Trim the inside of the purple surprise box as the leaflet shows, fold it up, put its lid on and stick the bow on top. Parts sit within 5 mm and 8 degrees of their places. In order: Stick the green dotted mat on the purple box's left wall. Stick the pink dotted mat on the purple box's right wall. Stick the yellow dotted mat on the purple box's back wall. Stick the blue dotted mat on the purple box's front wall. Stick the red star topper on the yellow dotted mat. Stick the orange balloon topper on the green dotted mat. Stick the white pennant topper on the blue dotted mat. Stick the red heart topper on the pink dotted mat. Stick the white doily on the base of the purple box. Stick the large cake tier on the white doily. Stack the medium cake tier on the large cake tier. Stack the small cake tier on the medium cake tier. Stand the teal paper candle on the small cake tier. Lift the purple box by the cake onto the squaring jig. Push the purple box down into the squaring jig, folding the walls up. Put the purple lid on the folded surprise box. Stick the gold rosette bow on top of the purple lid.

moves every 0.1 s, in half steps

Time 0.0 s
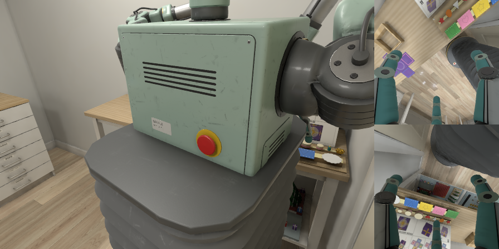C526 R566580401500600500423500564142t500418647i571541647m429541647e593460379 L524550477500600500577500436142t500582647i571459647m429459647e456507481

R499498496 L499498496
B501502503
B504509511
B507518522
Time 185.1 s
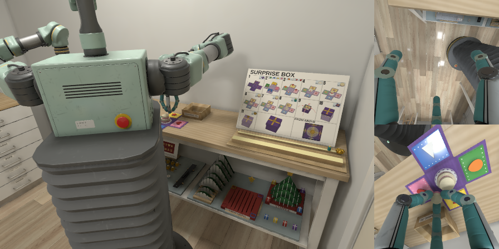C526 R470611527501600500500500600019t500483646i515509646m485509646e534531504 L359571513500600500600500510142t500582647i571459647m429459647e308527467

R462510517
R483506506
hold
hold
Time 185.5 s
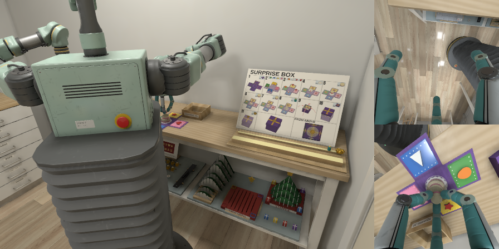C526 R465613529500600500500500600019t500483646i515509646m485509646e528532507 L359570513500600500600500510142t500582647i571459647m429459647e307527467

hold
hold
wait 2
R506498499
hold
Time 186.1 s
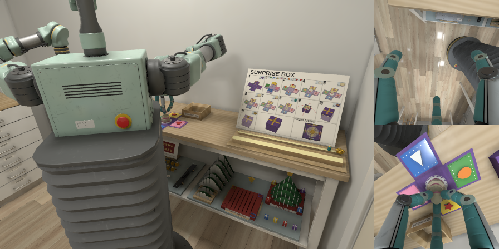C526 R465613529500600500500500600019t500483646i515509646m485509646e529532507 L359570513500600500600500510142t500582647i571459647m429459647e307527467

hold
hold
R499502496
R499504496
R499510494
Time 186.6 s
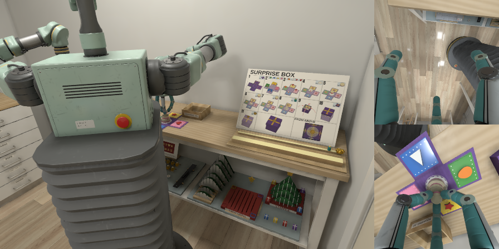C526 R466613529500600500500500600019t500483646i515509646m485509646e529532507 L359570513500600500600500510142t500582647i571459647m429459647e307527467

R499512494
R499512496
R500510498
R502508498
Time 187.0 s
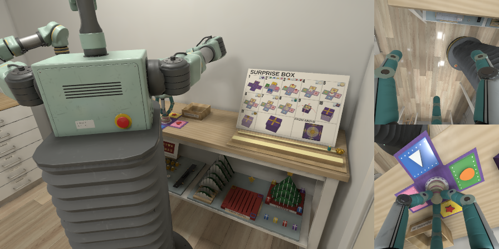C526 R465616529500600500500500600019t500483646i515509646m485509646e528534507 L359570513500600500600500510142t500582647i571459647m429459647e307527467

R502508498
hold
hold
hold
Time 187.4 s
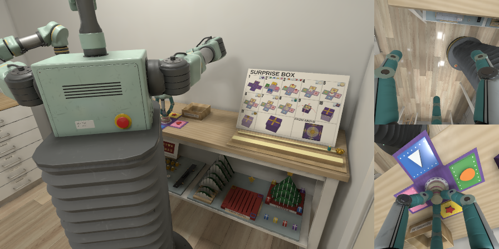C526 R465616529500600500500500600019t500483646i515509646m485509646e528534507 L359570512500600500600500510142t500582647i571459647m429459647e307527467

R502502498
R502498498
R502496498
R502494498t500505498i495496497m505497498
Rt500502499i498499499m502499499
Rt500499500i501500500m499500500
Rt500498500i502501500m498501500
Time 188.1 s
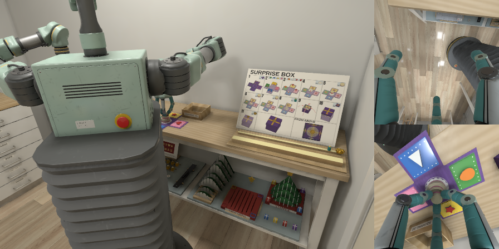C526 R465616529500600500500500600021t500482646i516509646m484510646e528534507 L359571513500600500600500510142t500582647i571459647m429459647e307527467

Rt500497500i503502500m497501500
Rt500496500i503502500m497502500
Rt500495500i504502500m497502500
hold
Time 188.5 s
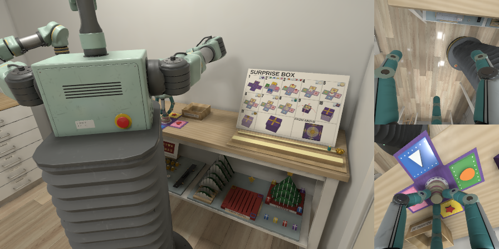C526 R465616529500600500500500600029t500477646i519511646m480512646e528534507 L359570513500600500600500510142t500582647i571459647m429459647e307527467

Ri502501500
Rm499500500
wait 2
R502488498
R505476495t500504500i497498500m503499500
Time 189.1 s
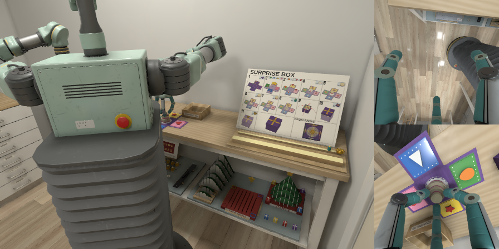C526 R465615529500600500500500600032t500476646i521512646m479512646e528534507 L359570513500600500600500510142t500582647i571459647m429459647e307527467

R521466487i496498500m503498500
R539466477t500501500i499500500m501500500
R568476463t500504499i495497498m505497498
R591486452t500501500i499499500m501499500
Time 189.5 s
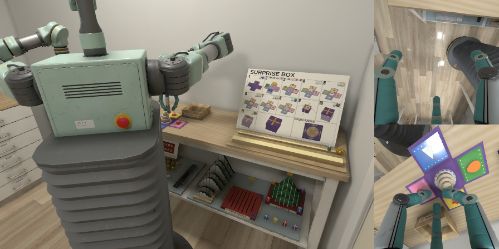C526 R474610524500600500500500600024t500480646i517510646m483510645e535530503 L359571513500600500600500510142t500582647i571459647m429459647e307527467

R608494444t500503499i496498499m503498499
R611496441t500505498i493496497m506497498
R611498441t500501500i499500500m500500501
R609498441t500498502i503502502m498501502
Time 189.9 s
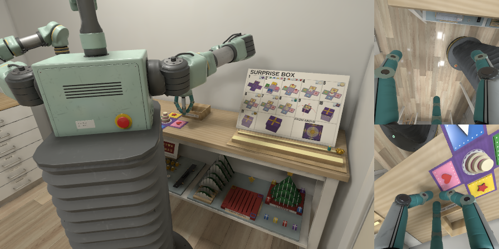C526 R495609514500600501500499600017t500483645i514508645m485509645e554531488 L359570513500600500600500510142t500582647i571459647m429459647e307527467

R609498441
R611498439498500498500t500498501
R611498441
R609498441
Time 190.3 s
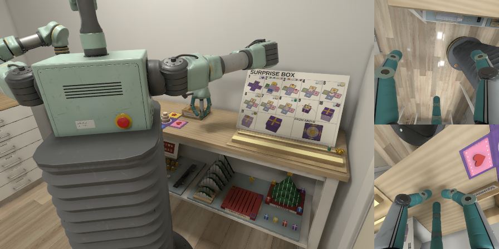C526 R515609503500600500500500600023t500480647i517510647m483510647e571536466 L359570513500600500600500510142t500582647i571459647m429459647e307527467

R609498441
R609498441
R609498439
R609498441
